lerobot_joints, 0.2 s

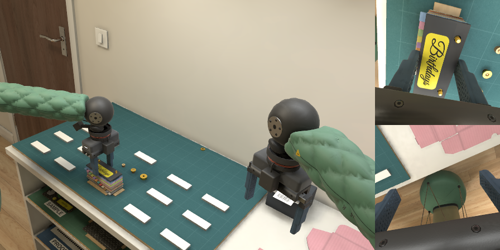R joints 107 39 -84 113 -71 99 -104, 651 -85 1090, 0 0 -100, 0 -100 0, 110. L joints -31 98 29 126 94 -84 -38, 560 487 879, 0 0 -100, 98 20 0, 49. Torso joints 525. Camera 144 -369 1606, 58 64 -51, 77 -64 6
{"right_j1.pos": 107.2, "right_j2.pos": 39.2, "right_j3.pos": -84.4, "right_j4.pos": 113.3, "right_j5.pos": -71.3, "right_j6.pos": 99.5, "right_j7.pos": -103.7, "right_grip.pos": 100, "left_j1.pos": -30.8, "left_j2.pos": 98.3, "left_j3.pos": 29.0, "left_j4.pos": 126.1, "left_j5.pos": 94.0, "left_j6.pos": -84.0, "left_j7.pos": -38.2, "left_grip.pos": 45, "t1.pos": 524.9}

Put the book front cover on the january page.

{"right_j1.pos": 107.2, "right_j2.pos": 39.3, "right_j3.pos": -84.4, "right_j4.pos": 113.3, "right_j5.pos": -71.3, "right_j6.pos": 99.5, "right_j7.pos": -103.7, "right_grip.pos": 100, "left_j1.pos": -31.0, "left_j2.pos": 98.4, "left_j3.pos": 28.8, "left_j4.pos": 126.1, "left_j5.pos": 93.7, "left_j6.pos": -83.6, "left_j7.pos": -38.2, "left_grip.pos": 40, "t1.pos": 524.9}
